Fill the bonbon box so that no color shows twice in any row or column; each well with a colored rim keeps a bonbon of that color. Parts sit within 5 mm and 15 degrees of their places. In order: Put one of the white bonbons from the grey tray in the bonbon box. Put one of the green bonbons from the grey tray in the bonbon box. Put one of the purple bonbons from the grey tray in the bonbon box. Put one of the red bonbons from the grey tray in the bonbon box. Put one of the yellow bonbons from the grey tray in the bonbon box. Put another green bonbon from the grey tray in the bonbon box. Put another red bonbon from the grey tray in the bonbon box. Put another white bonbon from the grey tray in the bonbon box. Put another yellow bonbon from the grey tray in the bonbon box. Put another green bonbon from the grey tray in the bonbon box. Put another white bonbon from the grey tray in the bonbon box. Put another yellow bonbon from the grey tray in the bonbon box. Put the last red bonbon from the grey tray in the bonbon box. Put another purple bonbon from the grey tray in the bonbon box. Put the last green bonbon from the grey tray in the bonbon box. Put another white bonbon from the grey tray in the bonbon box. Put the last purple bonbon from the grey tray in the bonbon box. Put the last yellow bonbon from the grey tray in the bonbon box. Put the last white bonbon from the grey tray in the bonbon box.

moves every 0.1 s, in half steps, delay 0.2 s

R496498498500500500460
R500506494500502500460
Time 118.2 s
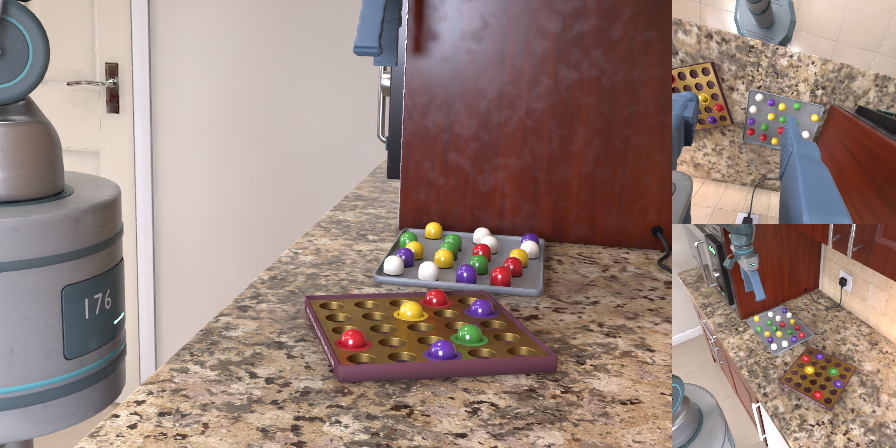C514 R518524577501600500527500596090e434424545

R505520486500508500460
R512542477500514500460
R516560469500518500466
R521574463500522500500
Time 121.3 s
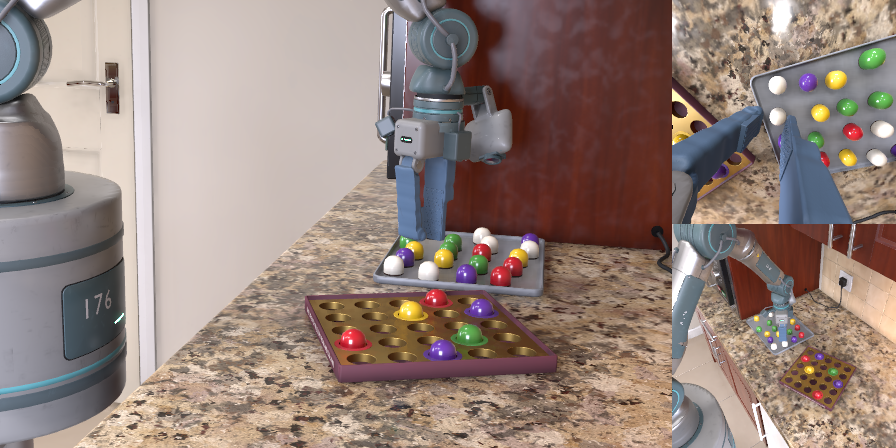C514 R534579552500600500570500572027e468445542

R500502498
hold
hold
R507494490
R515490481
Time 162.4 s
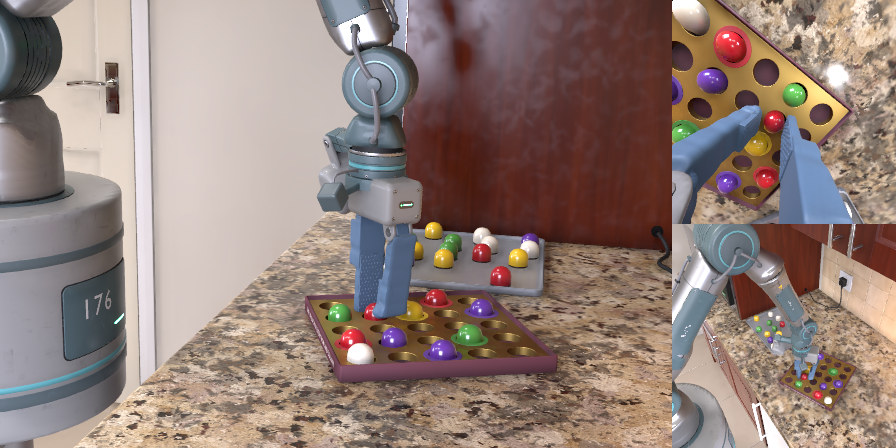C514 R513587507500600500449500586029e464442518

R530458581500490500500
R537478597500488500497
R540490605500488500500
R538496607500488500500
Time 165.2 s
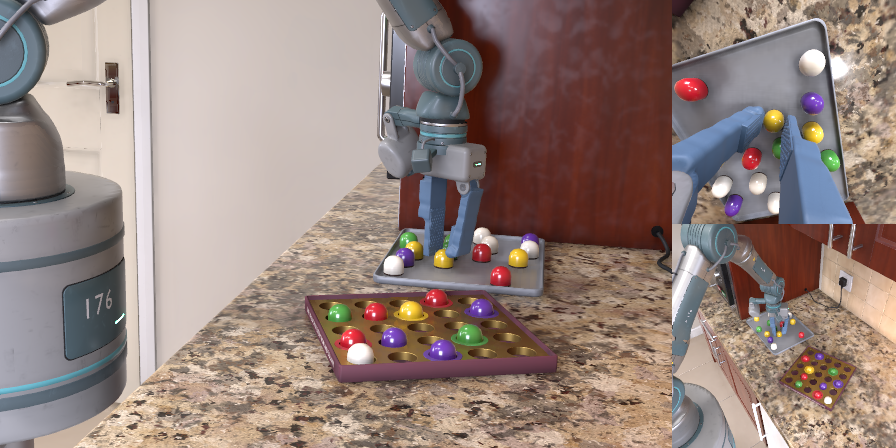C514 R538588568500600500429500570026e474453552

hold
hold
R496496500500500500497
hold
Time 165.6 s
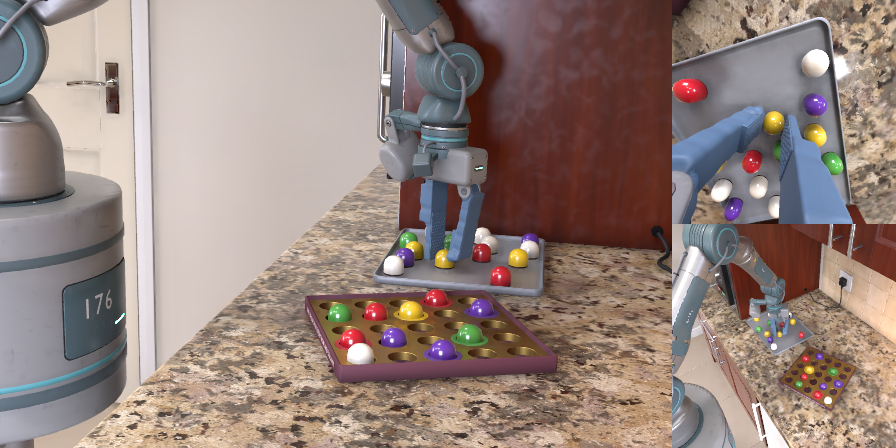C514 R538589568500600500429500570026e475454552

R498498498
R498498498
hold
hold
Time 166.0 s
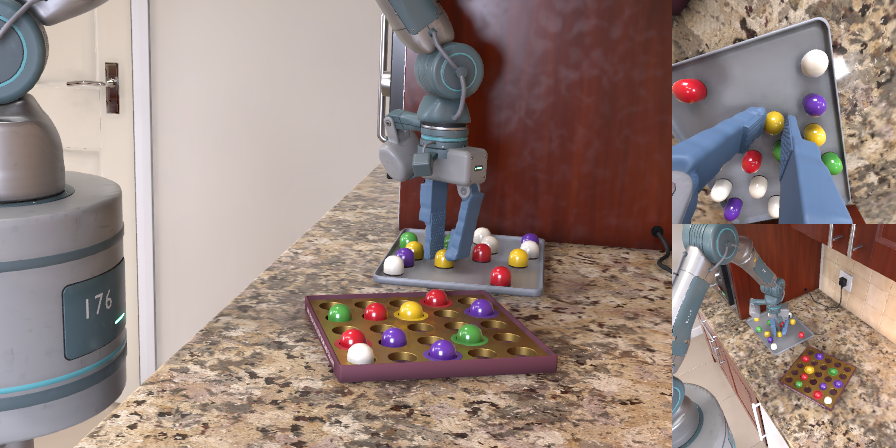C514 R538589568500600500429500570024e475454552

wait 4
R498478500
R498458496
R500440476
R502440450500504500500
R508454420500506500500
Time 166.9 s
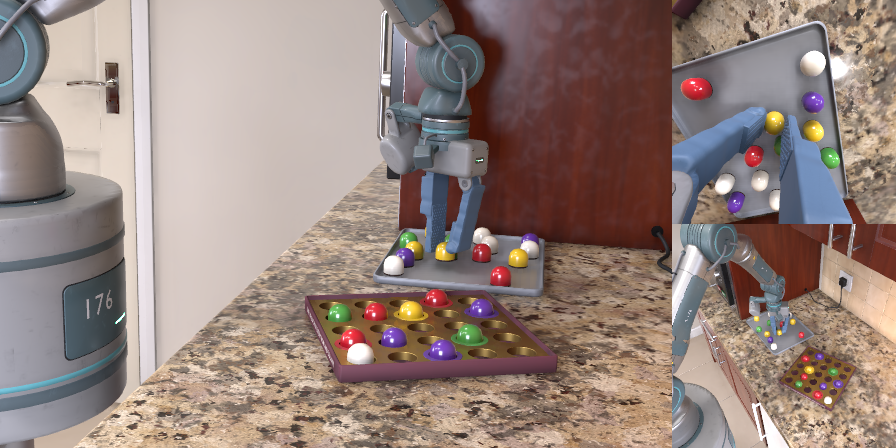C514 R538585568500600500429500570024e473452551

R512474399500508500500
R513488387500508500500
R511494384500506500500
R511498384500506500500
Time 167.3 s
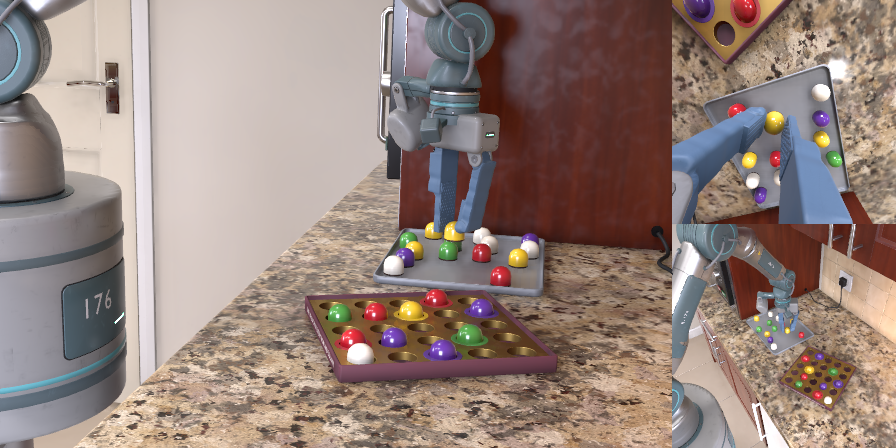C514 R540576549500600500432500573024e470446539

R511498384498508500500
R513496385498508500500
R513496387498508500500
R511500386498508500500
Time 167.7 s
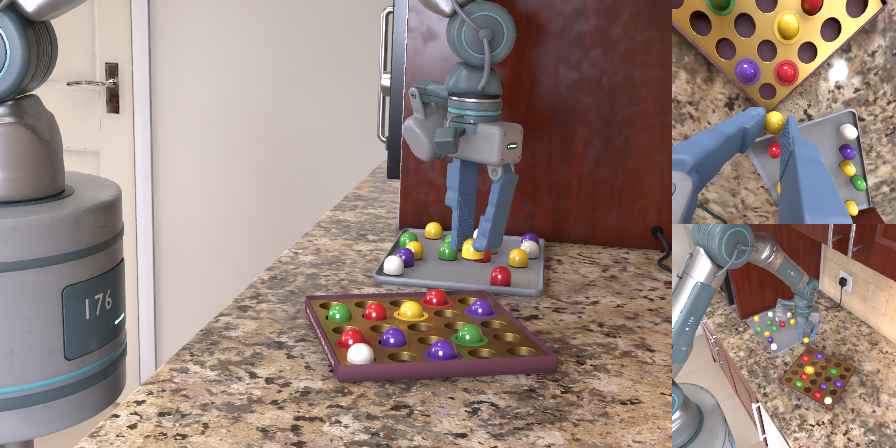C514 R542576528500600501435499576024e471447530

R511504388498506500500
R510512400498506500500
R508518420
R506524450500504498500
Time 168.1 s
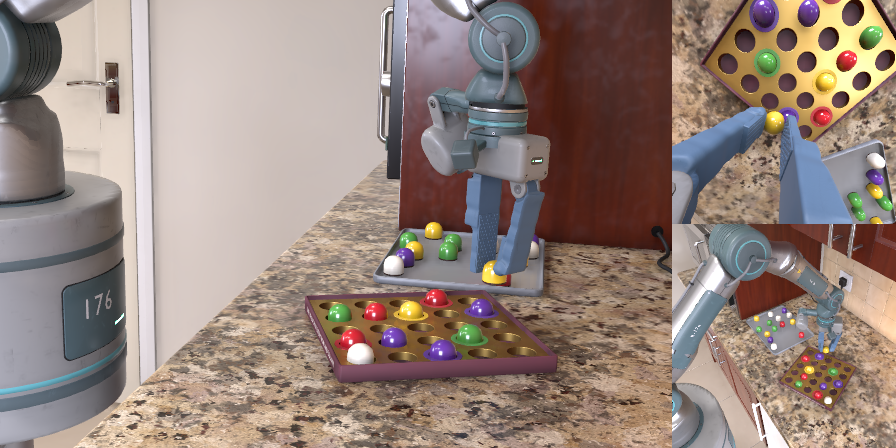C514 R545576503500600500439499580024e473450517

R502526476
R498518494
R498506500498500500500
R498498502
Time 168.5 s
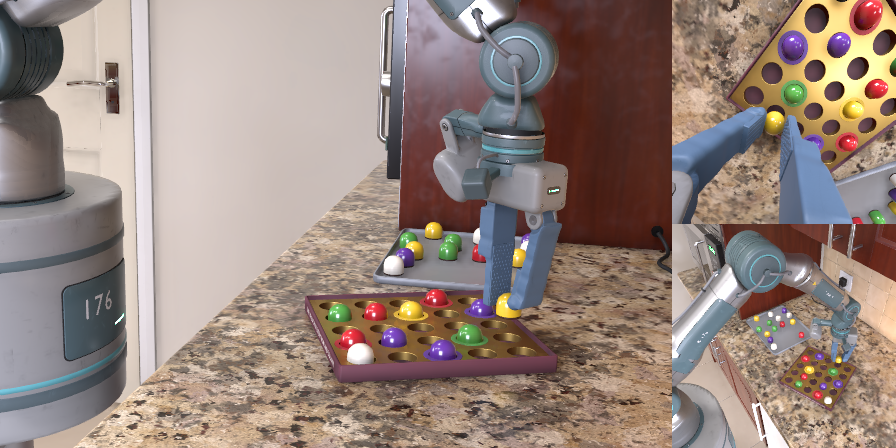C514 R546582491500600501442499581024e476456510

R498496502
hold
hold
hold
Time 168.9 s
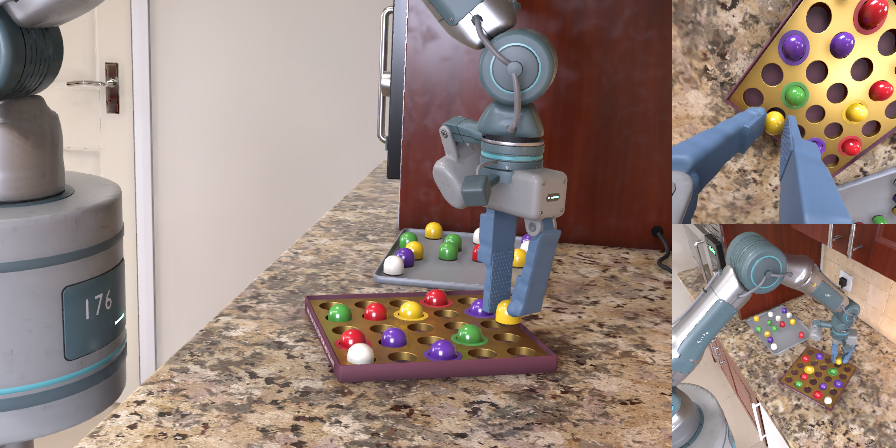C514 R546582491500600500442500581024e476456511

R498496504
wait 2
R498498500
hold
R498504500
R500516500
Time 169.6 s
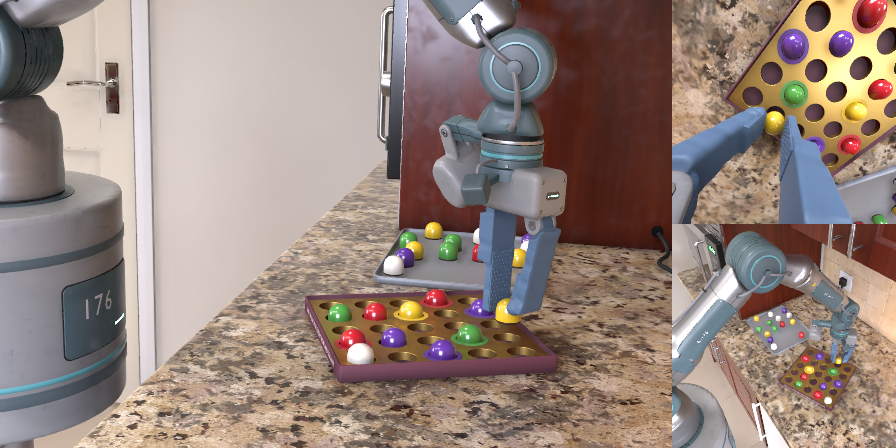C514 R546582491500600500442500581024e476456511

R500524500
R500524500
R498516500
R498508500
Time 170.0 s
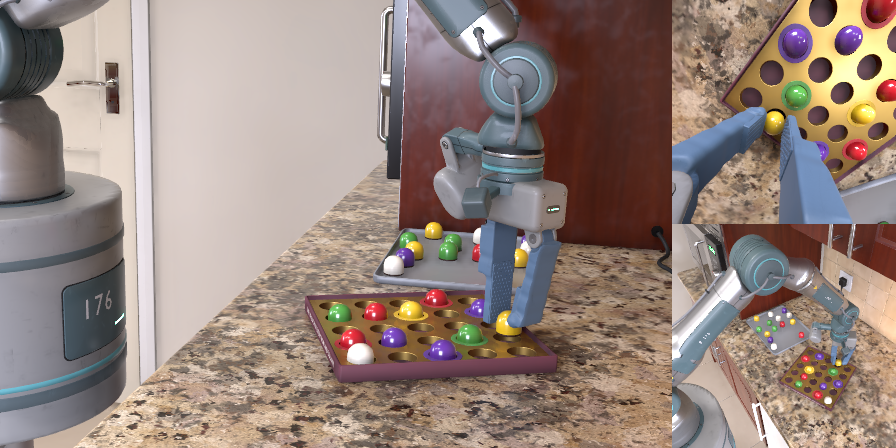C514 R547586491500600500442500581024e478458510

R498502500500500500506
R498500500
hold
hold
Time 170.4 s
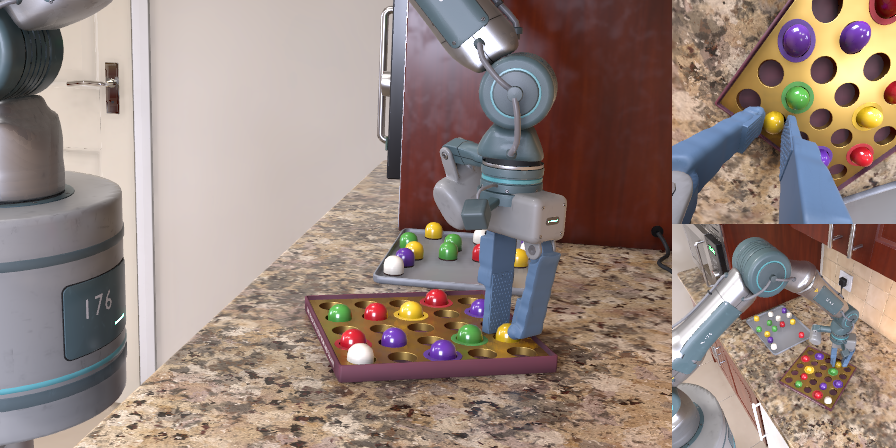C514 R547588491500600500442499581030e479459510

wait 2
R498480502
R498460506
R496444526
R492444552
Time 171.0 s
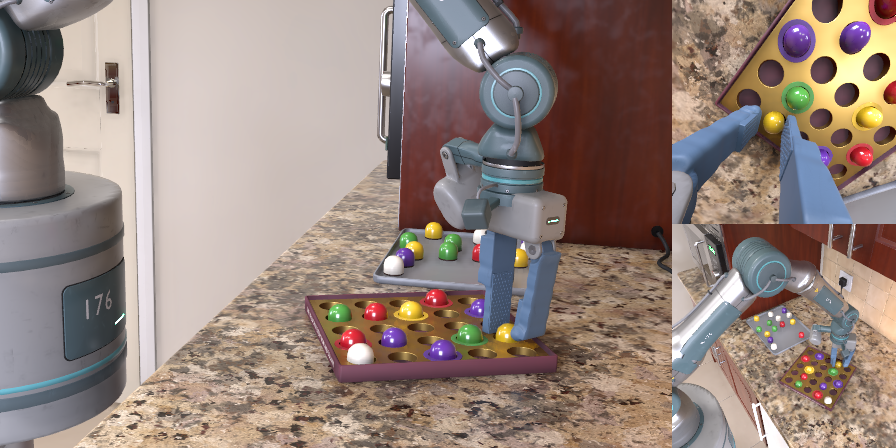C514 R547587491500600500442499581030e478459510

R490456581
R488474603500500500497
R487490611
R487496611
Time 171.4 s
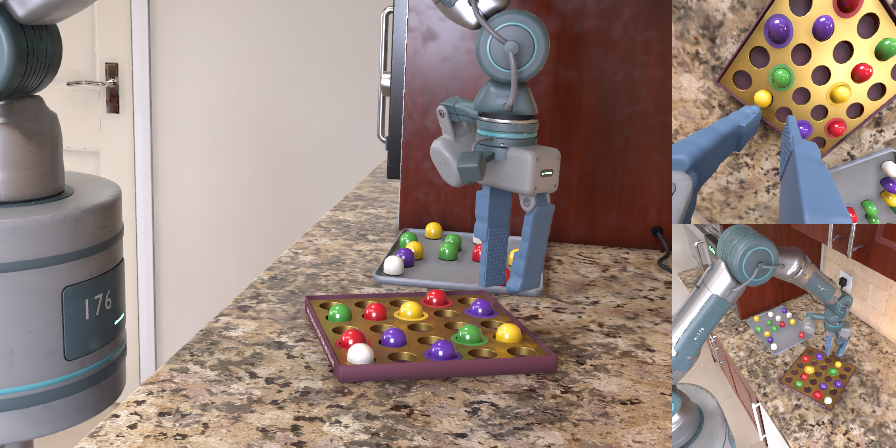C514 R546577501500600500442500581030e474451516

R487496611
R487496611
R487498611
R488498609
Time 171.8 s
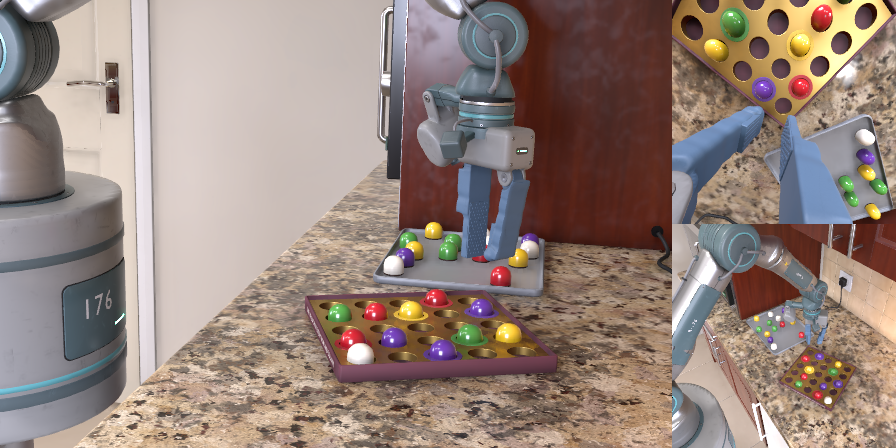C514 R544576528500600500442500581027e472448532

R488498609500500500500
R488498609
R486500609
R488504605
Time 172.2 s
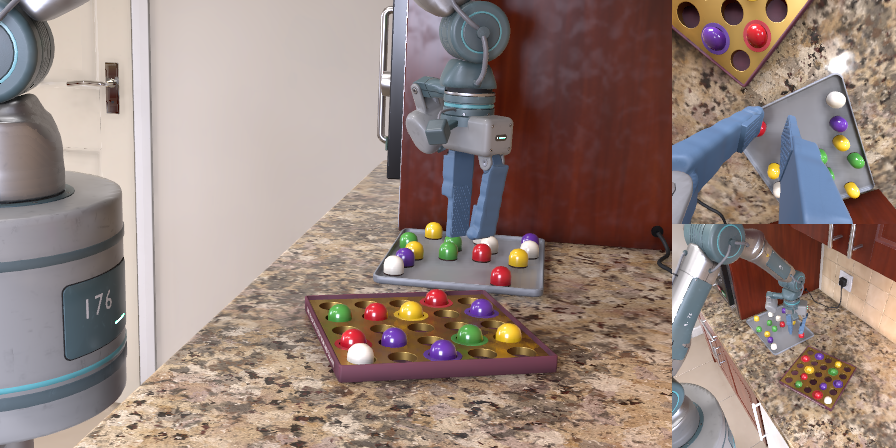C514 R542576552500600499442501581027e471448544

R489510593
R490518575
R494524546
R496526520
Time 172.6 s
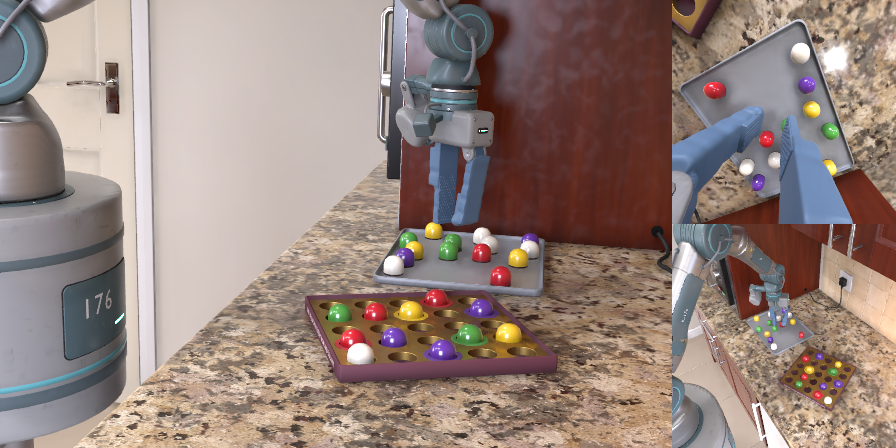C514 R540577572500600499442501581027e471450553

R496516504
R496504500
hold
hold
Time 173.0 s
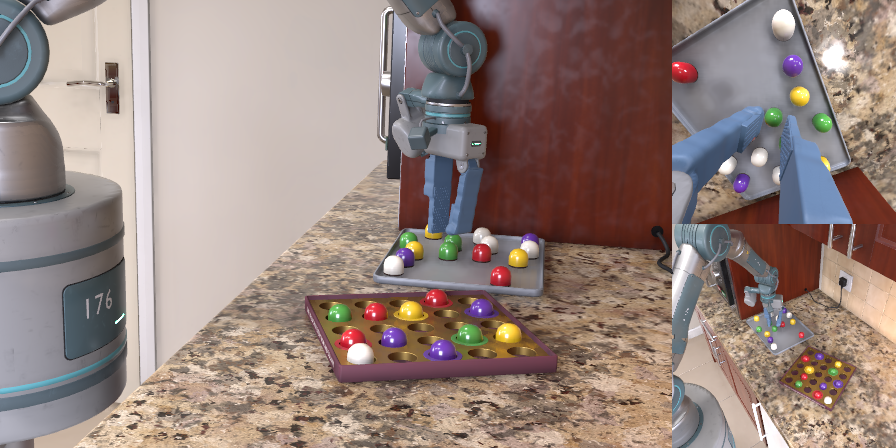C514 R540583578500600500442500581027e473454557

hold
hold
hold
R498496496
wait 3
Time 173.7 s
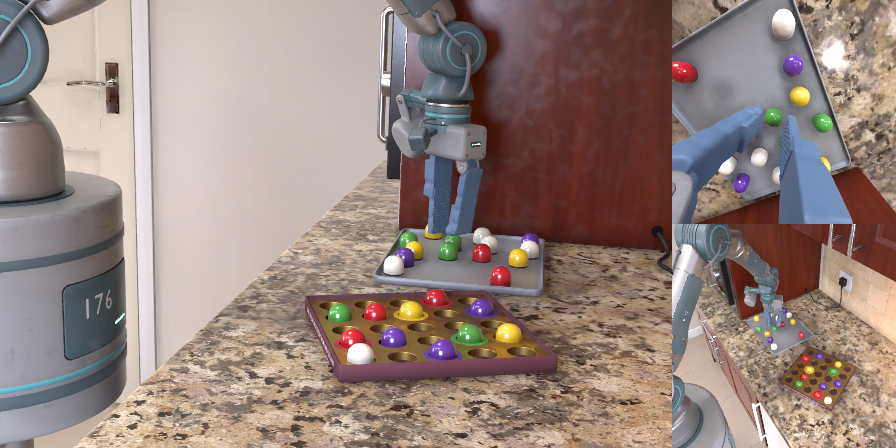C514 R540583578500600500442500581027e473453557

R500500500
R502504502
R502514502
R500520500
R498522500
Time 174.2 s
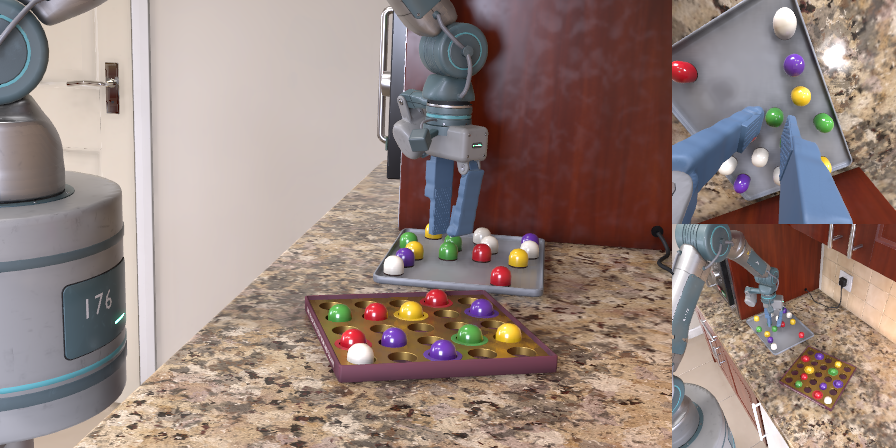C514 R540583578500600500442500581027e473454557

R498518498
R498512498
R500506496
hold
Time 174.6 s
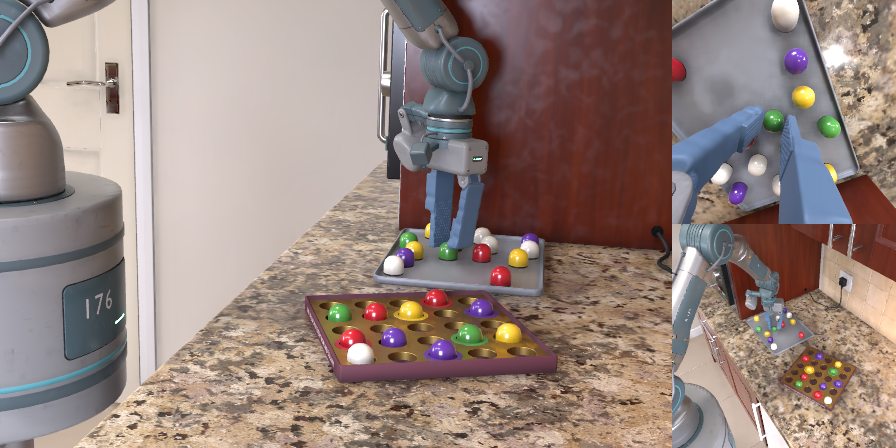C514 R541588579500600500442500581027e475457558

R498498498
R496498500500500500497
hold
hold
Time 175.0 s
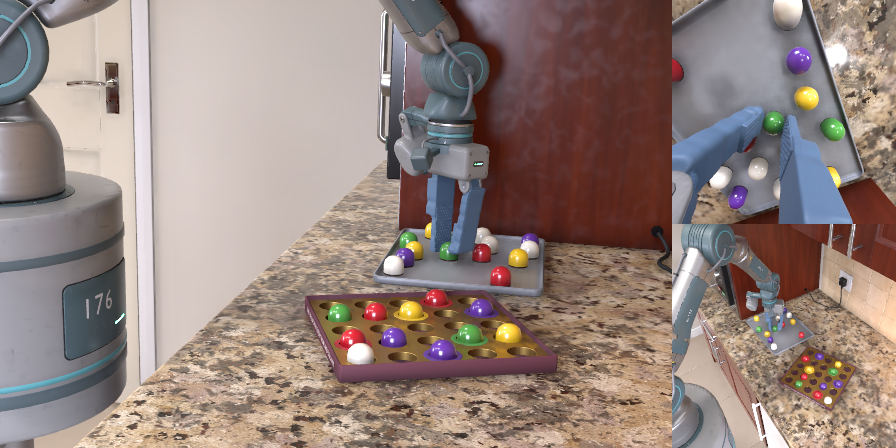C514 R541589578500600500442500581027e476458557

hold
R498496498
hold
hold
hold
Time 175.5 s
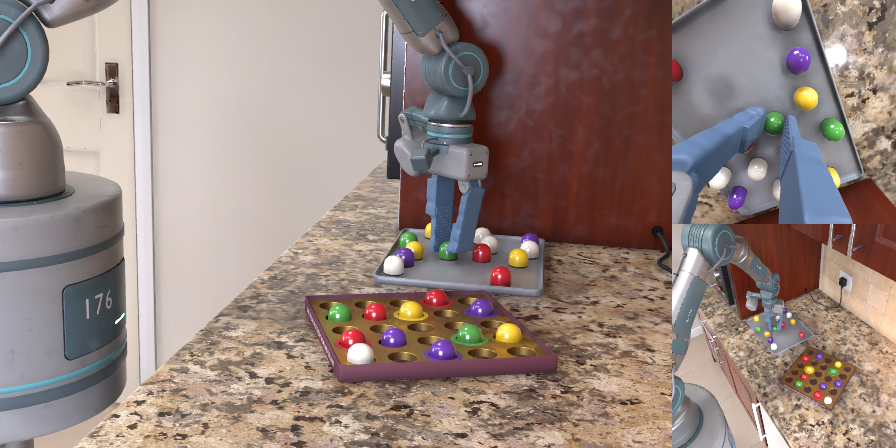C514 R541589578500600500442500581024e476458558

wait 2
R498480498
R496460496
R494442479500498498500
R487438459500494500500
R481452428500492500500
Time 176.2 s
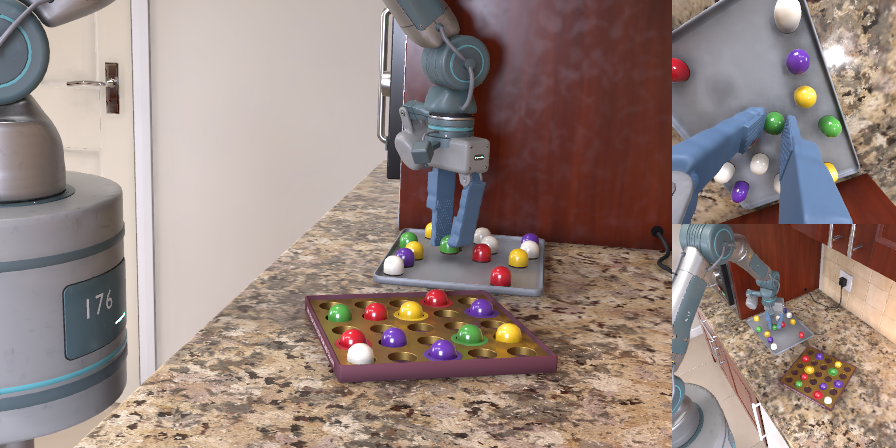C514 R541586578500600500442500581024e474456557

R477472406500490500500
R474488394500490500500
R474494392500490502500
R474496392500490502500
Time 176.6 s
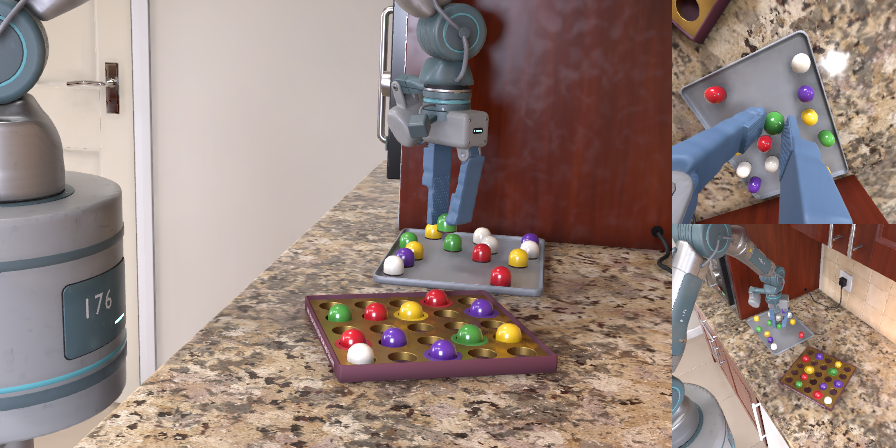C514 R538576565501600500437500578024e469447549

R474498392500490500500
R472498392498490500500
R474496392498490500500
R474496392498490500500
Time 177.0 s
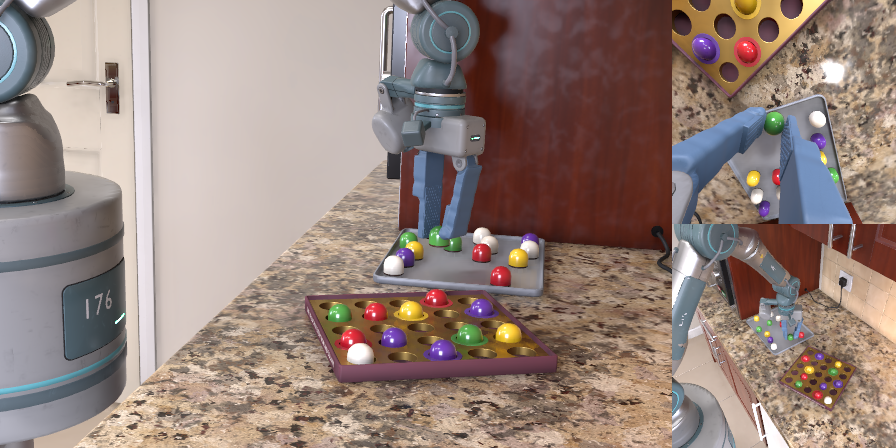C514 R532576542500600501432499573024e466442537

R474498392500490500500
R474498392500490500500
R474498394498490500500
R474498394498492500500
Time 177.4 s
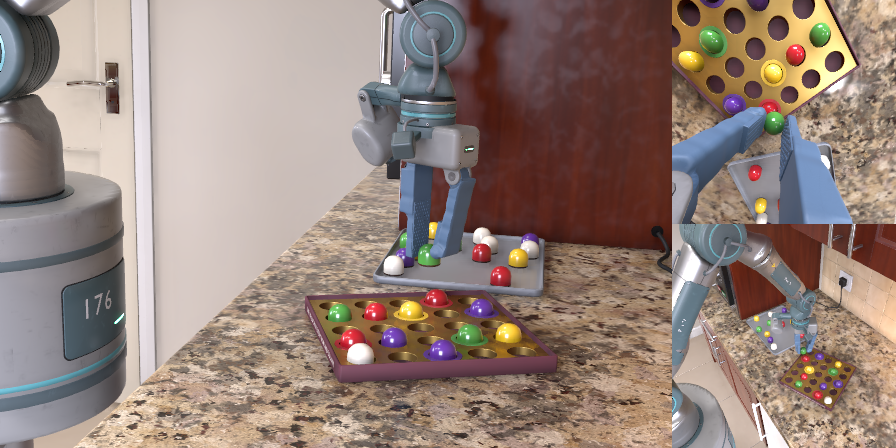C514 R527576519500600501426500568024e463440525

R474498394498492500500
R474500394498490500500
R476504398498490500500
R479512410498492500500
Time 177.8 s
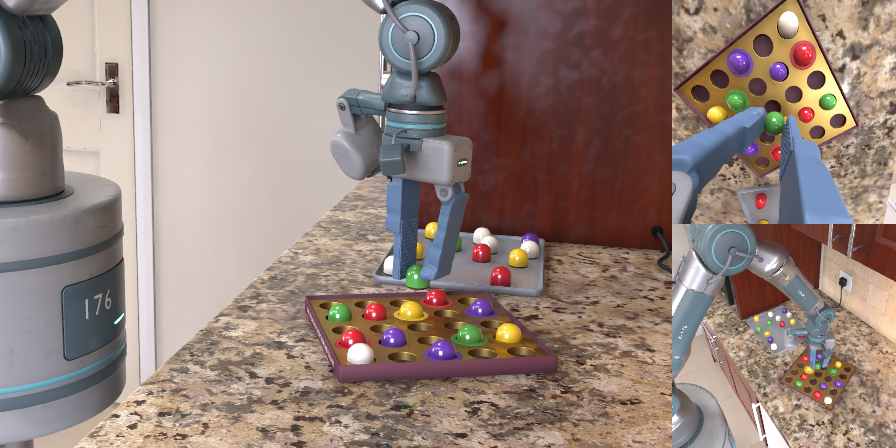C514 R521576493500600501421500562024e460440511

R483520429498492502500
R489528459
R495528484
R496518498
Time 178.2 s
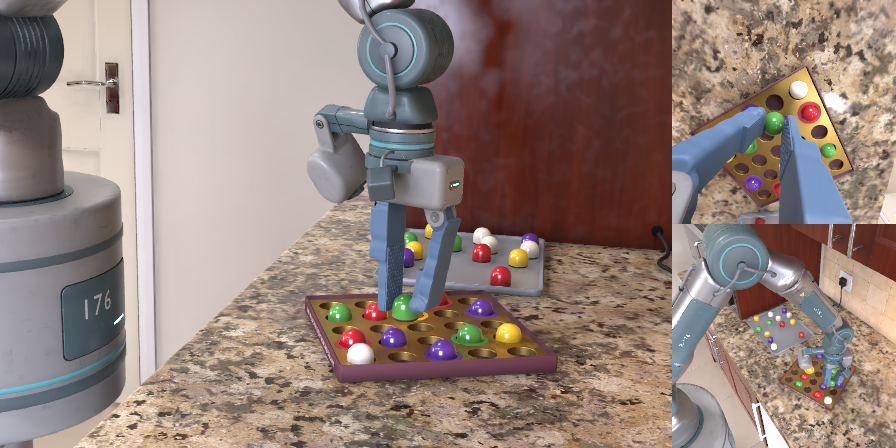C514 R517579476500600501418500557024e460442503

hold
R498496502
hold
hold
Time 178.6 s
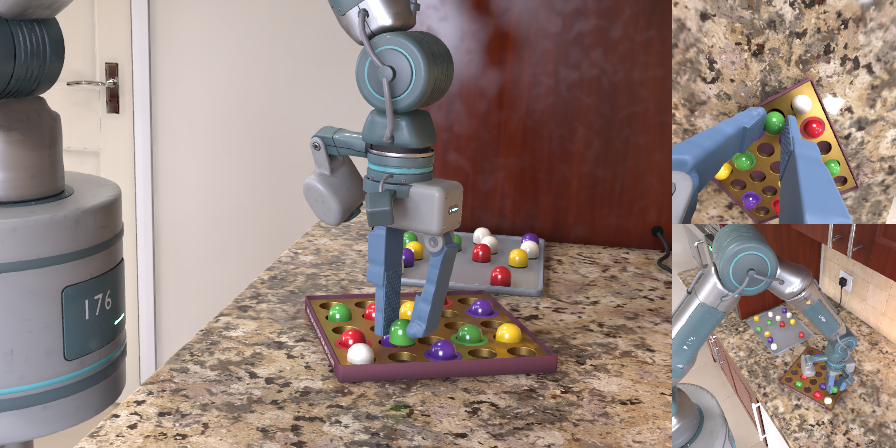C514 R516583474500600500418500557024e462445501

hold
R500498504
hold
R498498504
hold
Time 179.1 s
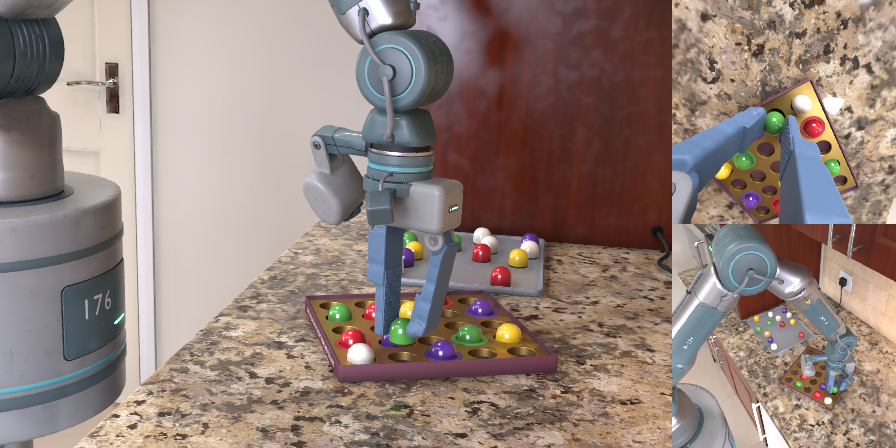C514 R517583474500600500418500557024e462445501

hold
hold
R500508502
R502518504
R502522502
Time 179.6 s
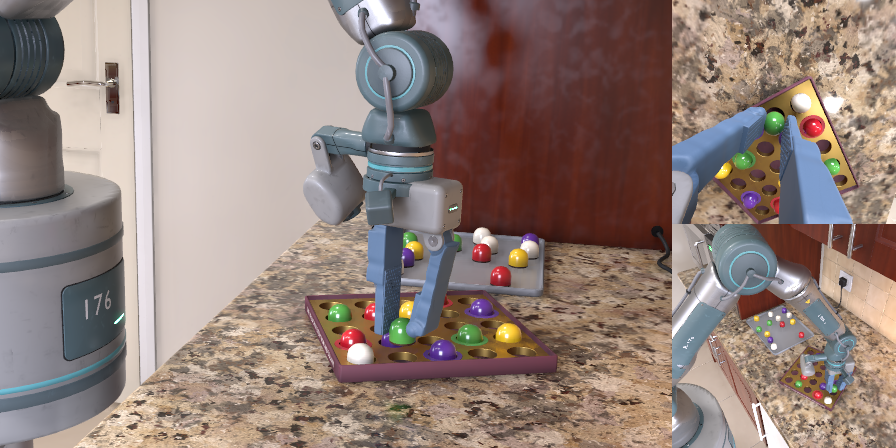C514 R516583474500600500418500557024e462445501

R500518502
R498512502
R496506502500500498505
R498502502
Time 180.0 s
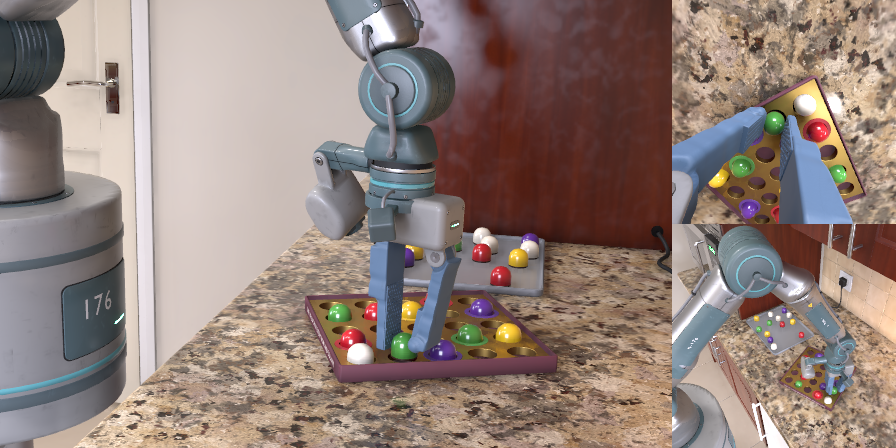C514 R517588474499600500418500557024e465447500

hold
hold
hold
hold
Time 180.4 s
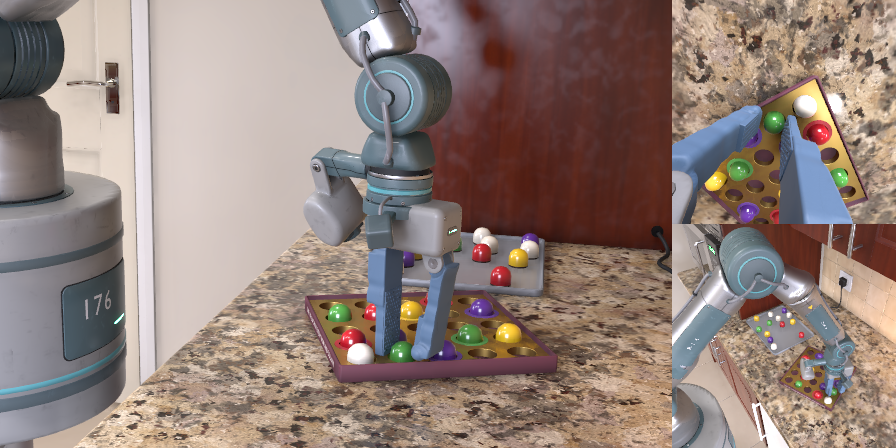C514 R517589474500600500418500557029e465448500

R498482502
R500464504
R507448519
R517444539500498500500
R531456567500496500500
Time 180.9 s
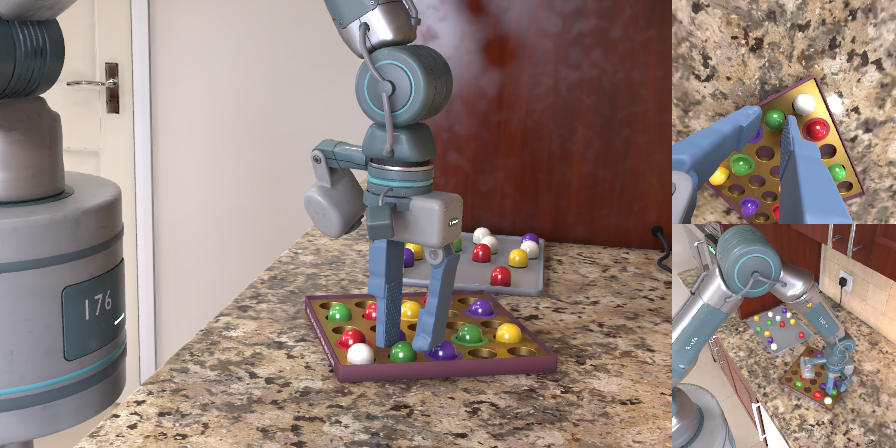C514 R517585475500600500418500557029e463446501

R540472585500496502497
R543486596
R545494598500496500500
R543496596
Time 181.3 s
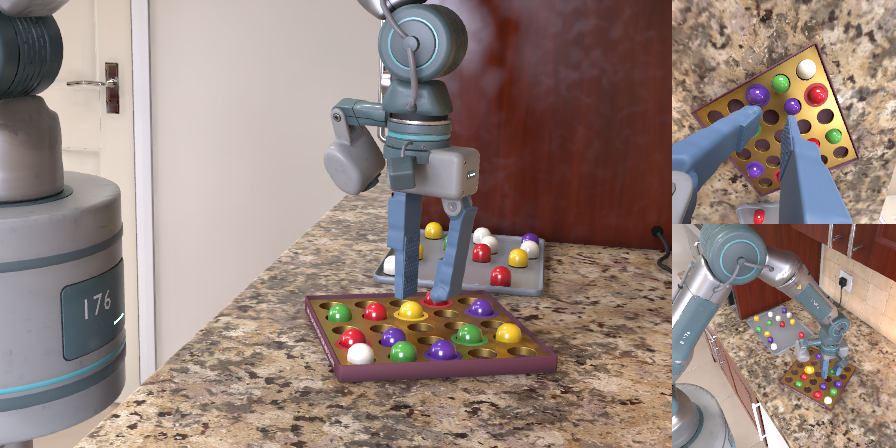C514 R523576487500600500416500555029e462442509

R543498596502496498500
R543498596
R543498596502496500500
R543498594
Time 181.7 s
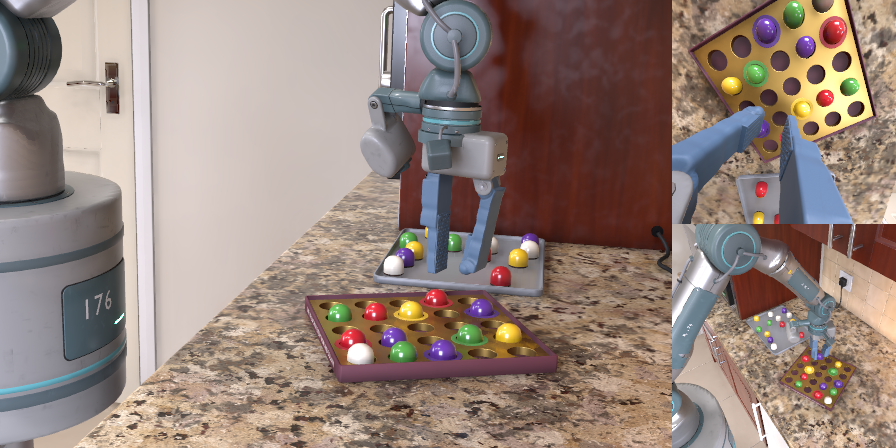C514 R533576507500600499415500553026e467444520

R543500594500498498500
R543502594500496498500
R541504589
R536512577
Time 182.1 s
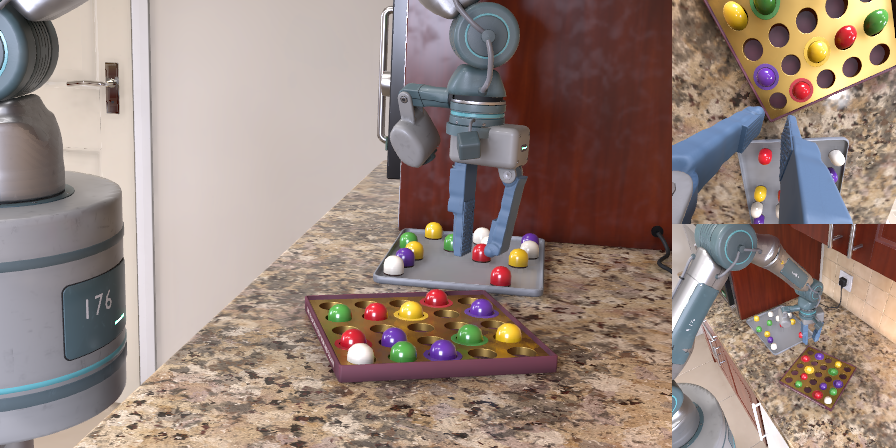C514 R543576528500600499414500551026e472448530

R527518560502498498500
R515524537
R505524514
R500516504
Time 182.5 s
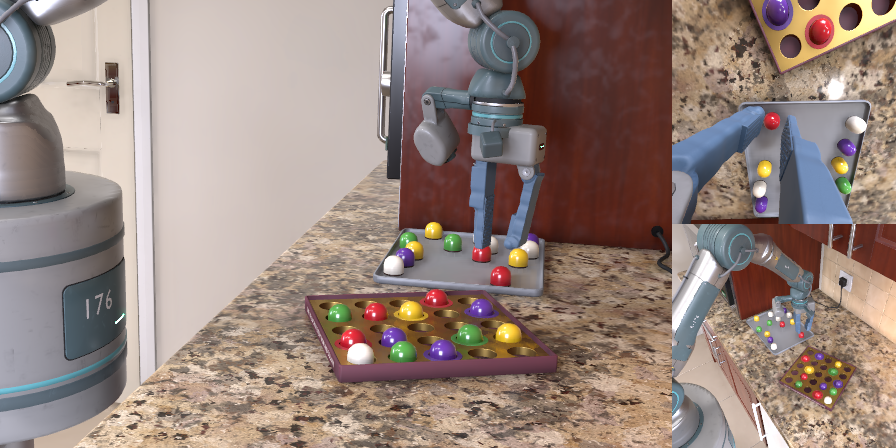C514 R552579545499600499413500550026e477454539

hold
hold
R496496498
hold
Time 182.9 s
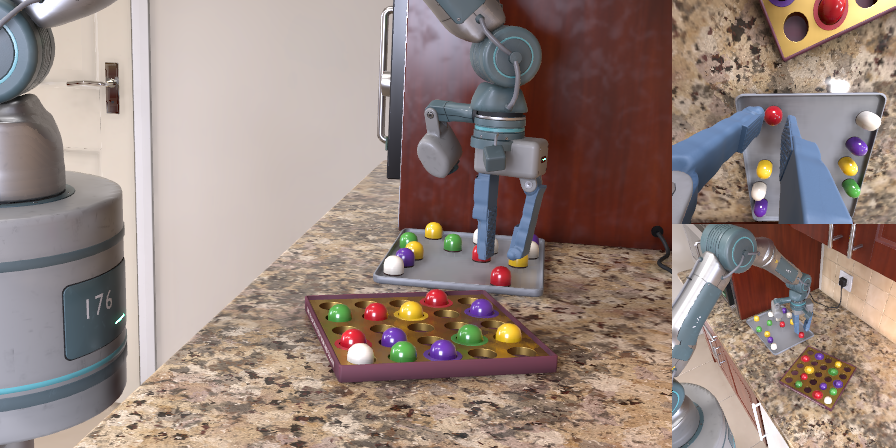C514 R553583547500600500413500549026e479457540

hold
R498496496
R496496496
R496496496
hold
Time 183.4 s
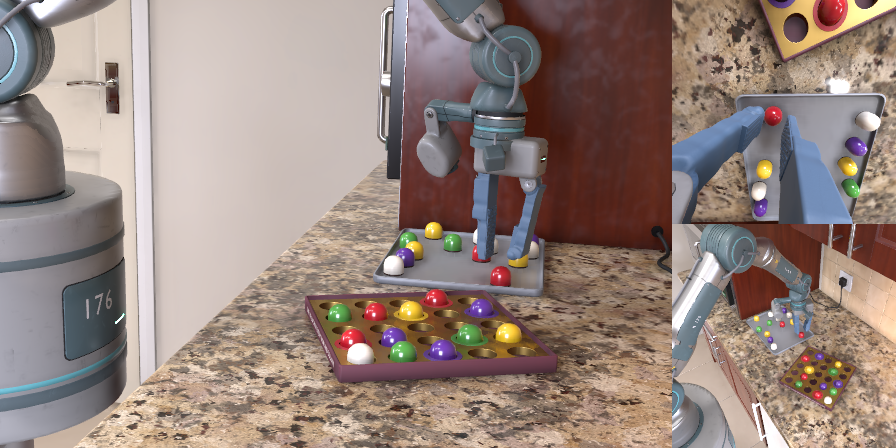C514 R553583547500600500413500549026e479457540

hold
hold
R500500500
R502504502
R502512502
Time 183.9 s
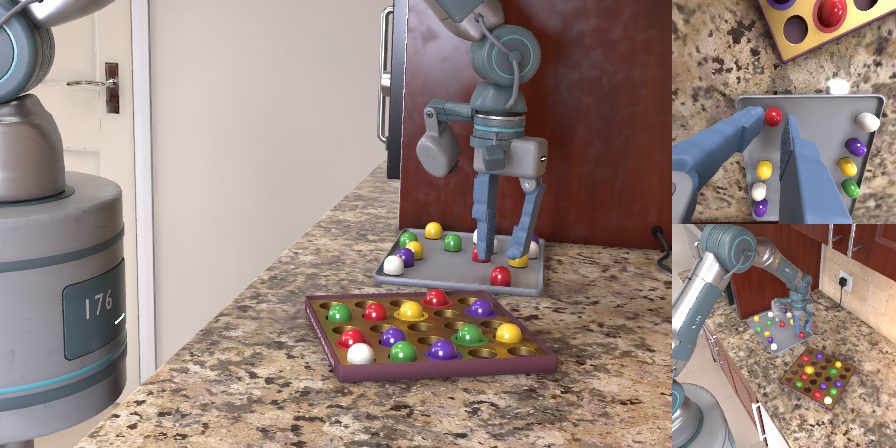C514 R553583546500600500413500549026e479457540

R500520502
R498524500
R498520498
R498512498
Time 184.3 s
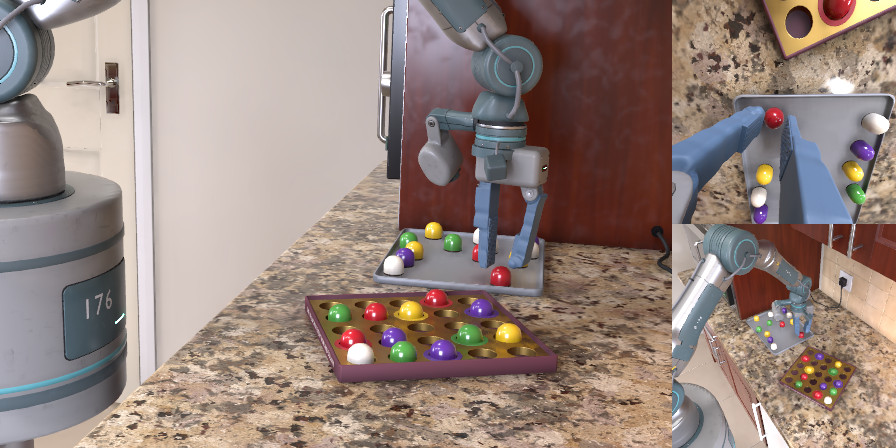C514 R553586547500600500413500549026e481459540

R500504498
R500500498
hold
R498496498500500500497
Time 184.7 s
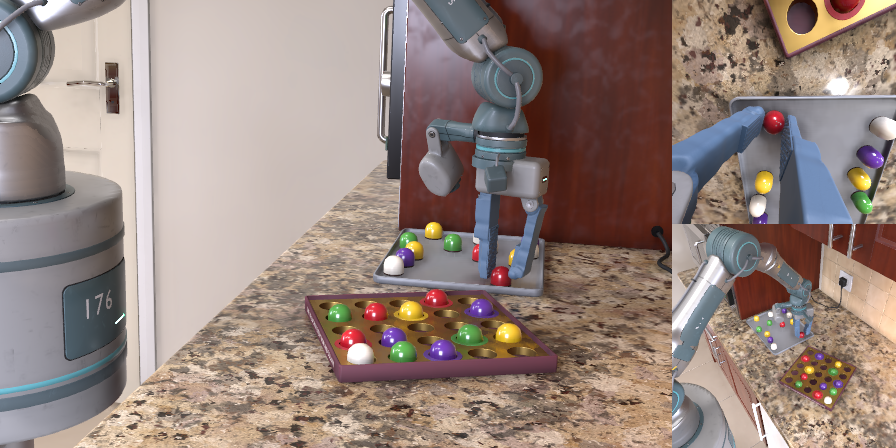C514 R554589547500600500413500549026e482461540

R498496498
hold
hold
hold
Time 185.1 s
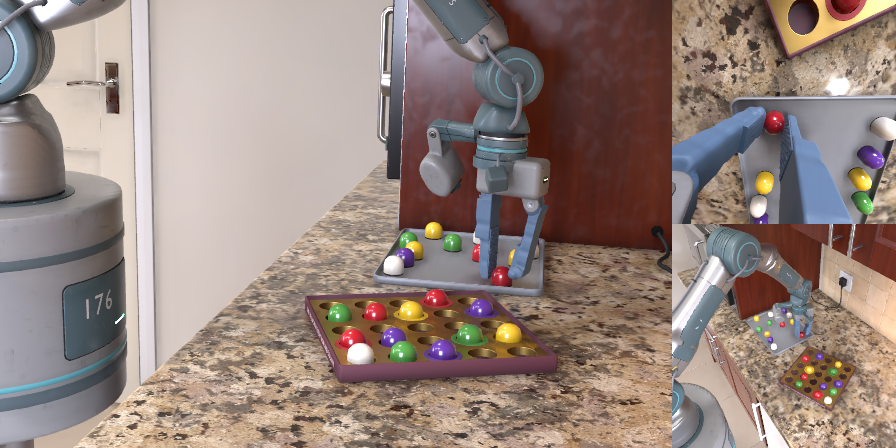C514 R554589547500600500413500549024e482461540

hold
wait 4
R496480500
R496462498
R495444484500498500500
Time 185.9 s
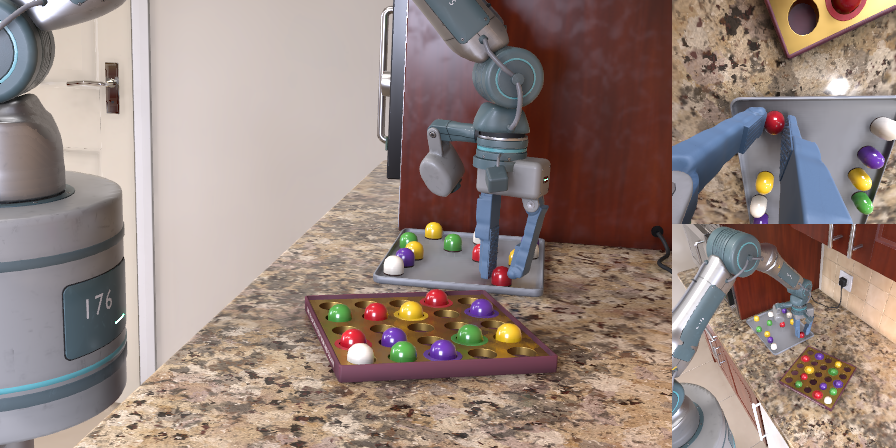C514 R554589547500600500413500549024e482461540

R495440463500496500500
R493452433500494500500
R491470409500492500500
R488486397502492500500
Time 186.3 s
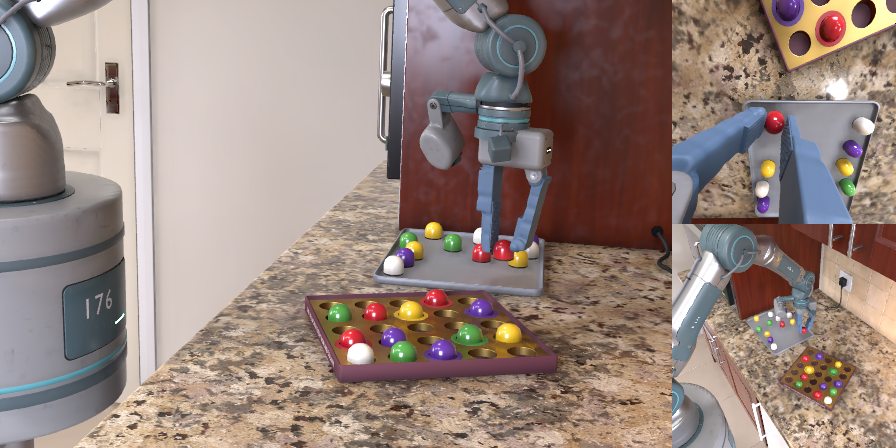C514 R553578542500600500412500548024e478455538

R488492395500494500500
R488496393500494500500
R488498393500492500500
R488498393498492500500
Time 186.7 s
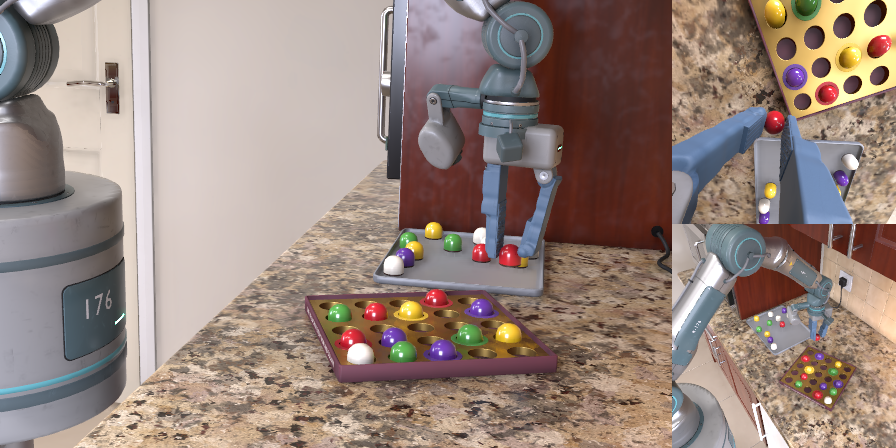C514 R551576517500600501409500542024e476452524

R488498395498492500500
R488500397498492500500
R490506401500494500500
R491512415500494500500
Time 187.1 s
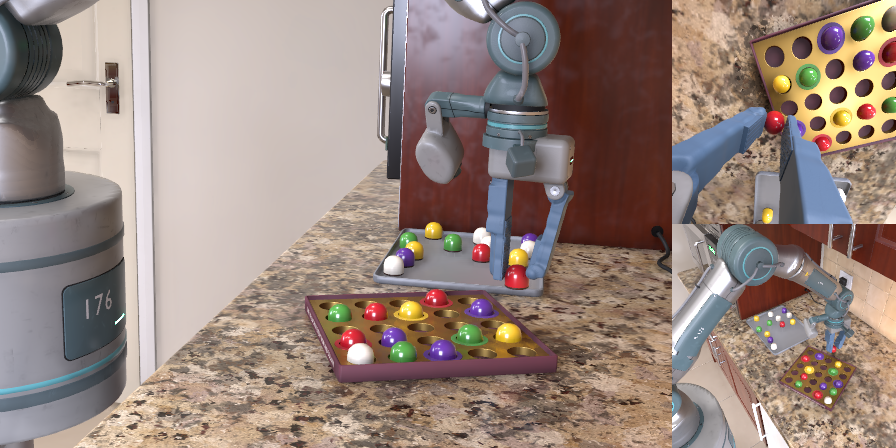C514 R549576497500600501407500537024e475453516

R493518431498496500500
R495524458
R495526482498498500500
hold
